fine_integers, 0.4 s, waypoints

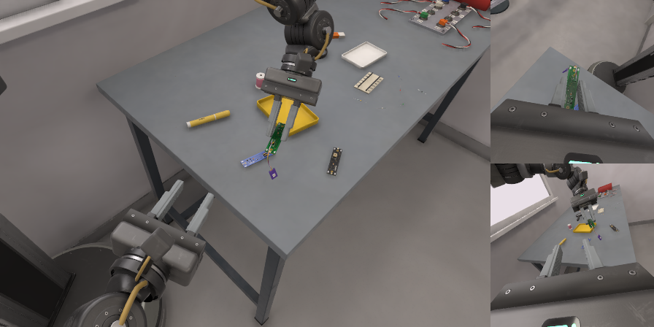R 499 20 204, 22 96 -15, 96 -24 -14, 40. L 621 231 144, -18 -68 -71, -97 25 0, 21. Camera 604 -236 618, -6 62 -78, 99 13 2
49885,1981,20396,-15479,-10660,-11923,4024,62103,23142,14367,15023,-19408,6153,2081

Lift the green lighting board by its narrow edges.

55218,9822,16859,-14394,-12173,-11714,4024,59120,23113,16235,17138,-17982,7058,0
